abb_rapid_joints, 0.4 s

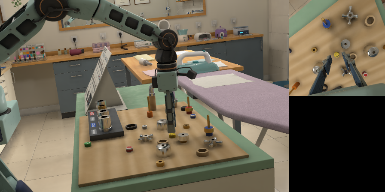R joints 31 55 36 75 -33 61 28, 623 -106 59, 0 0 -100, -31 -95 0, 43. Torso joints 377. Base. Camera 365 -1171 436, 16 96 -24, 98 -19 -10
MoveAbsJ [30.9,54.7,35.8,75.2,-33.0,60.6,27.9], vmax, fine, tool0;
g_MoveTo 42.7;
Set_torso [377.4];
Set_base [0.0,0.0,0.0];

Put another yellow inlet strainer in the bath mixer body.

MoveAbsJ [30.8,54.8,35.5,75.6,-33.3,59.8,28.0], vmax, fine, tool0;
Set_base [-0.1,0.2,0.0];
